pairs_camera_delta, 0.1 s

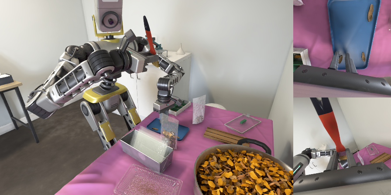R 20 -151 613, 71 -26 66, 68 50 -54, 25. L 93 125 902, 3 91 42, -76 30 -58, 20. Base. Camera 520, -4 -91 -42

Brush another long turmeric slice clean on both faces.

R: position x=+0 y=+0 z=+0 grip=-10 | L: position x=-1 y=+4 z=+4 | base forward=+0 left=+0 turn_left=+0.0
